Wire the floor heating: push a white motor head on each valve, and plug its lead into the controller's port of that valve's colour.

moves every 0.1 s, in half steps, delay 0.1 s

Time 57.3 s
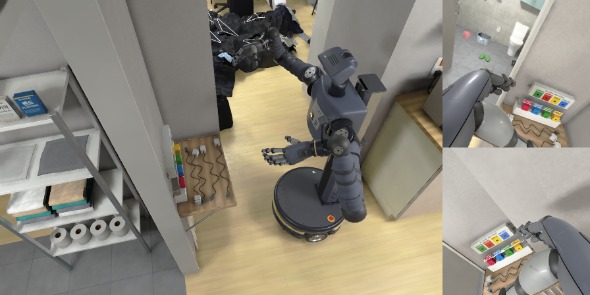C550 R514728576475536410404501528096t515488623i521606624m504606625r487607622l472604602e574776655 L536719432445549568579505560096t515512623i521394624m504394625r487393622l472396602e609769387

hold
R500496500 L500496500
R500488500e500488500 L500488500e500488500
R500478500e502478500 L500478500e500478500
R502468500e502466500 L500468500e498468500
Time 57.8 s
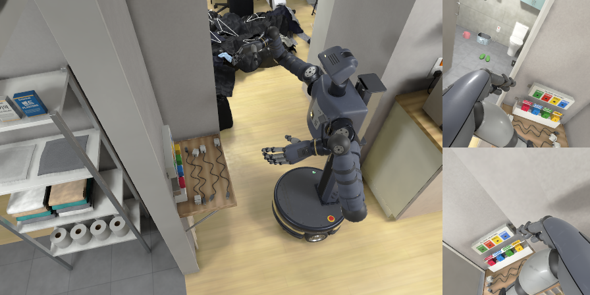C550 R514725576475536410404501528096t515488623i521606624m504606625r487607622l472604602e574773655 L536717432445549568579505561096t515512623i521394624m504394625r487393622l472396602e609766387

R502458500e496460499 L502458500e502456498
R500456500e494460499 L500456500e504454499
R500462500e498462500 L500460500e502460500
R500468500e500468500 L500466500e500466500
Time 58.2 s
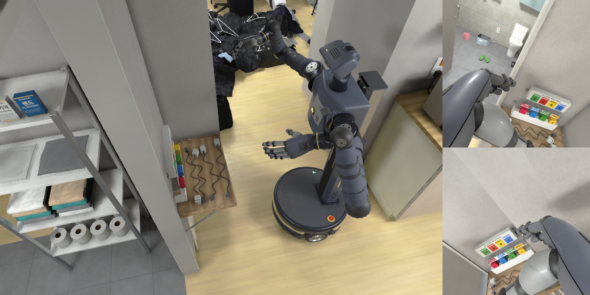C550 R514716576475536410404501528096t515488623i521606624m504606625r487607622l472604602e573764655 L536708432445549568580505560096t515512623i521394624m504394625r487393622l472396602e610757387

R500468500e500468500 L500468500e502468500
R500464500e498464500 L500464500e502466500
R500466500e500468500 L500466500e500466500
R500468500e502468500 L500468500e500468500
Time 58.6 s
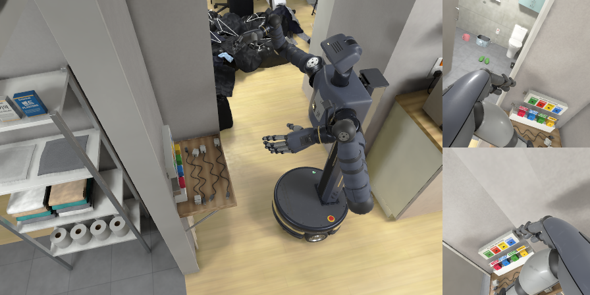C550 R514708576475536410404501528096t515488623i521606624m504606625r487607622l472604602e573757654 L536700432445549568579505560096t515512623i521394624m504394625r487393622l472396602e610749387

R500466500e502466500 L500466502e500468500
R500462500e500462500 L500462500e500462500
R500458500e500460500 L500460500e500460500
R500458500e500458500 L502458500e500460500
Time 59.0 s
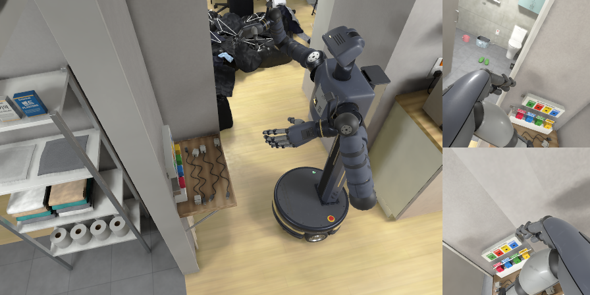C550 R514700576475536410404501528096t515488623i521606624m504606625r487607622l472604602e573748654 L536692432445549568579505560096t515512623i521394624m504394625r487393622l472396602e610741387

R500460500e502460500 L502458500e500460500
R500460500e502458500 L500458500e500458500
R500458500e500458500 L500458500e500458500
R500458500e500460500 L500460500e500460500
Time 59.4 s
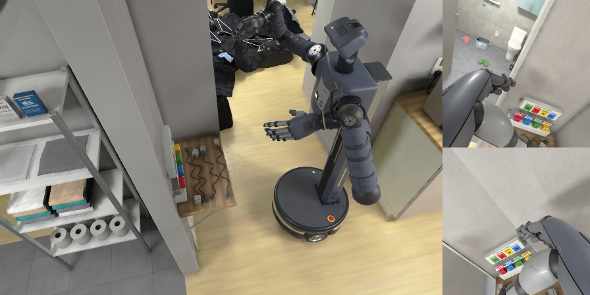C550 R514690576475536410404501528096t515488623i521606624m504606625r487607622l472604602e573739655 L536682432445549568580505560096t515512623i521394624m504394625r487393622l472396602e610731387

R500456500e498456500 L500456500e500456500
R502462500e500462500 L500462500e500462500
R502468500e502466500 L500466500e498468500
R500472500e504472501 L500472502e496474501
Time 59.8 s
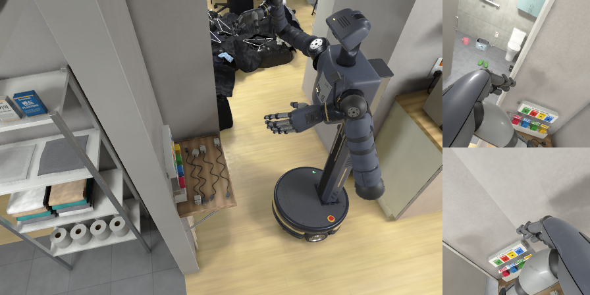C550 R514682576475536410404501528096t515488623i521606624m504606625r487607622l472604602e573731655 L536674432445549568580505560096t515512623i521394624m504394625r487393622l472396602e610723387

R500482500e506478501 L500482500e496484501
R500492500 L500494500
hold
hold
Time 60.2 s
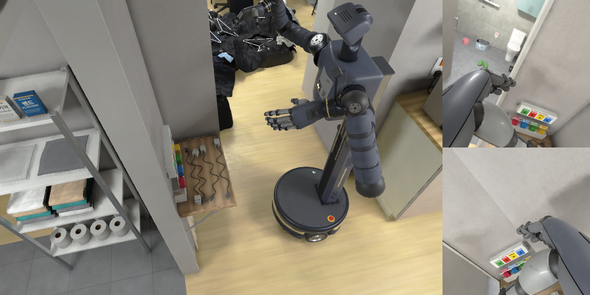C550 R514680576475536410404501528096t515488623i521606624m504606625r487607622l472604602e574728655 L536672432445549568580505560096t515512623i521394624m504394625r487393622l472396602e609721387

R500500500
hold
B500500501
B501500508
B503500520
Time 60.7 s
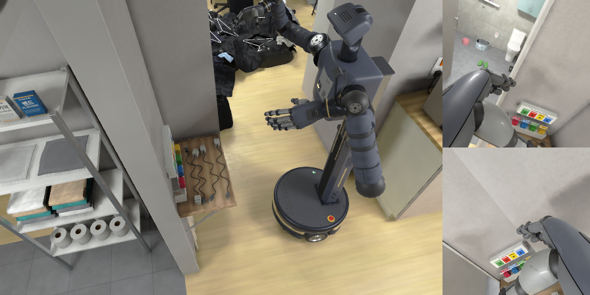C550 R514680575475536410404501527096t515488623i521606624m504606625r487607622l472604602e573728654 L537672432445549567579505561096t515512623i521394624m504394625r487393622l472396602e610721387

B505500534
R497500493 L499500494 B507500546
B508500556
L501502496 B509501564
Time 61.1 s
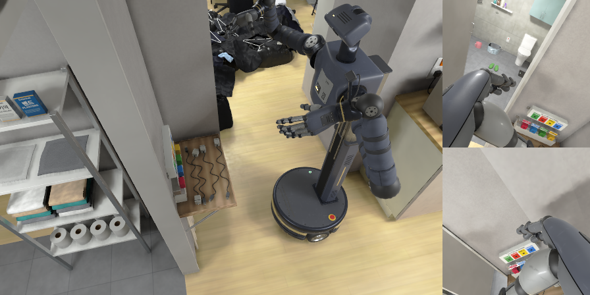C550 R505680558487536407401501514096t515488623i521606624m504606625r487607622l472604602e553728645 L548671419436549559570505571096t515512623i521394624m504394625r487393622l472396602e626721385

R501498498 B510501569
B511501572
B511501573
B511501571
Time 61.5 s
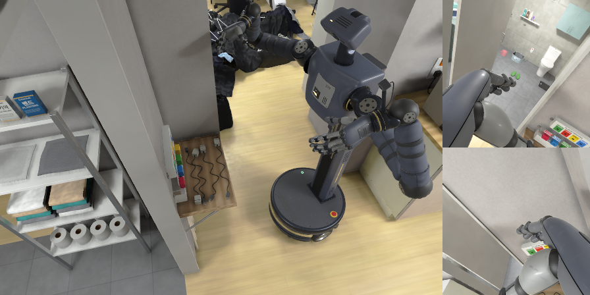C550 R497680529508536407400501492096t515488623i521606624m504606625r487607622l472604602e525728623 L569672402425549544553505585096t515512623i521394624m504394625r487393622l472396602e653721386

B510501567
B509501560
B507500551
B506500540
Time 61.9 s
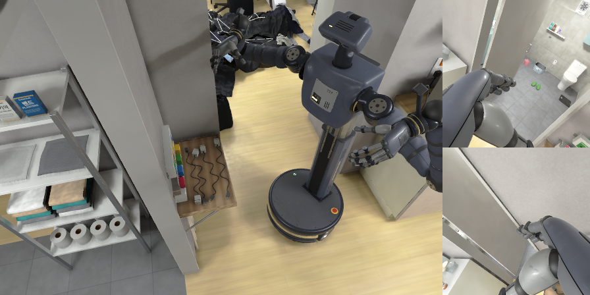C550 R495680502526536410404501473096t515488623i521606624m504606625r487607622l472604602e504728601 L590672391418549529536505593096t515512623i521394624m504394625r487393622l472396602e675721392

R501498506 B504500529
L497498503 B502500517
R499500504
hold
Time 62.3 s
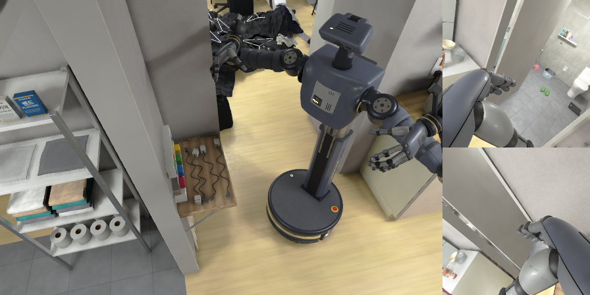C550 R495680494531536412405501468096t515488623i521606624m504606625r487607622l472604602e499728593 L596672389416549524530505595096t515512623i521394624m504394625r487393622l472396602e682721395

hold
hold
R500500500 L499500499
hold
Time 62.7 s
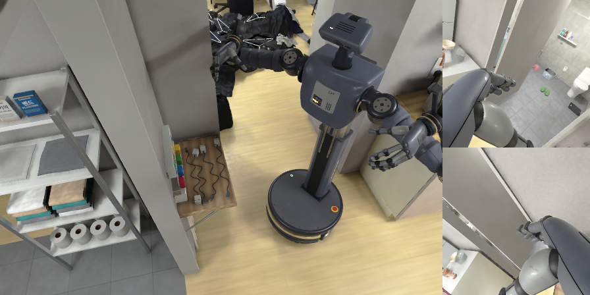C550 R495680495531536412405501468096t515488623i521606624m504606625r487607622l472604602e499728594 L596672390417549524531505595096t515512623i521394624m504394625r487393622l472396602e682721395

L500500500
hold
hold
hold
hold
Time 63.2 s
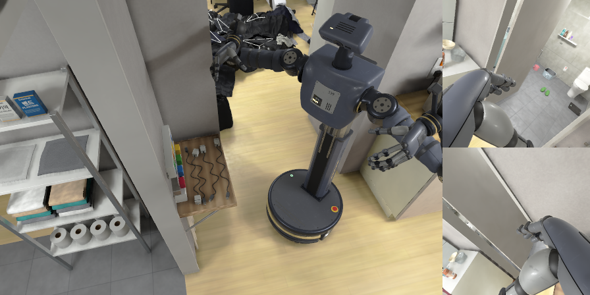C550 R495680495531536412405501468096t515488623i521606624m504606625r487607622l472604602e499728594 L596672390416549524531505595096t515512623i521394624m504394625r487393622l472396602e681721395

Li501500500r500507501l500501500
Li502500500m501500500r500533498l502518507
Lm502500500r502561474l505549500
Li502500500r502555453l507563474
Lr504531452l505544455
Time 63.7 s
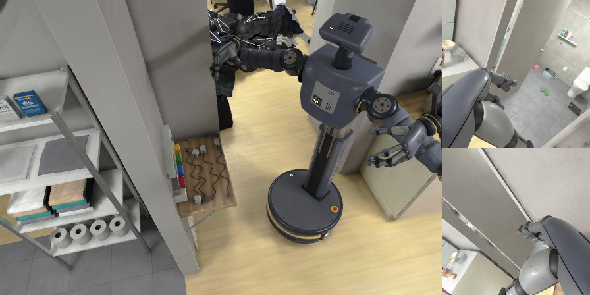C550 R495680495531536412405501468096t515488623i521606624m504606625r487607622l472604602e499728594 L596672390417549524531505595096t515512623i523395624m506394625r488453598l475445602e681721395

Lr502506471l503516461
Lr500501488l500501480
Lr500500494l501500494
Ll501500496
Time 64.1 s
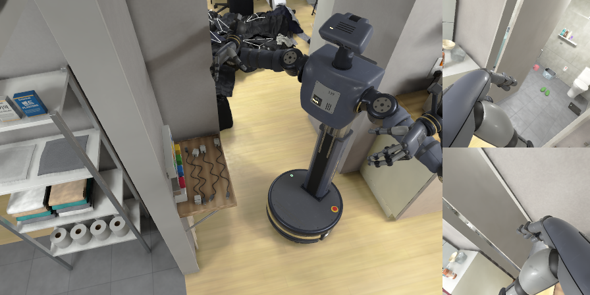C550 R495680495531536412405501468096t515488623i521606624m504606625r487607622l472604602e499728594 L596672390417549524531505595096t515512623i524395624m506394625r490460568l478462562e681721395

Ri501500500r500494501l500499500
Ri502500500m501500500r500467498l502482507
Rm502500500r502438474l505451500
Ri502500500m502500500r502444453l507437474
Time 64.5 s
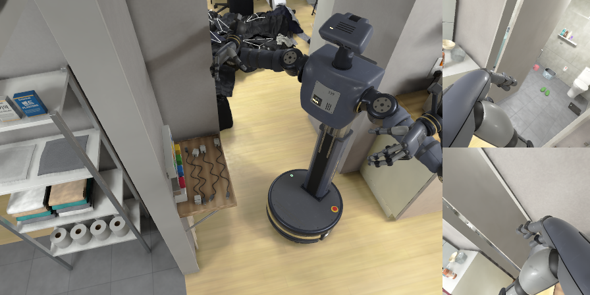C550 R495680495531536412405501468096t515488623i523605624m505606625r487571618l474583609e499728594 L596672390416549524531505595096t515512623i524395624m506394625r490460566l479461560e681721395

Rr503469452l505456455
Rl503484459
hold
Rl501500496
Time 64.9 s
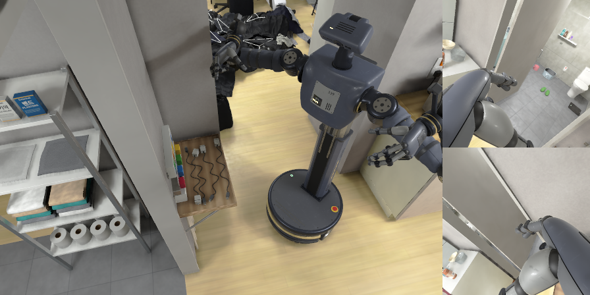C550 R495680495531536412405501468096t515488623i524605624m506606625r490540571l478539562e499728594 L596672390416549524531505595096t515512623i524395624m506394625r490460566l479461560e681721395

Rr501500498l500500498 L499502499
Rl500500498 L493512493498500496500
Rr500500498 L480530484497500492500e490510496
Rr500501497 L464556475495500485500e480520492
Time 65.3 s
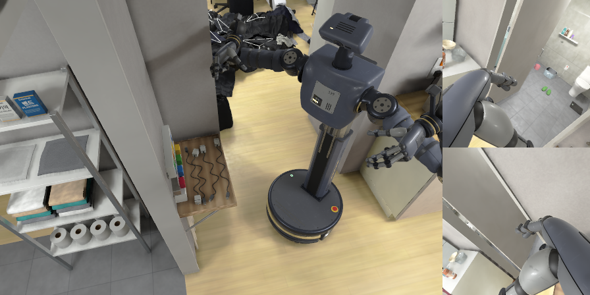C550 R495680495531536412405501468096t515488623i524605624m506606625r490540569l479539560e499728594 L594675388418552524531505595096t515512623i524395624m506394625r490460566l479461560e681722394

Rr500500498 L448584465492500476500e471528490
L436608463487500469500e461536489
Rr500500499 L431632466484504464500e454548491
L427656476481508458500e453558495
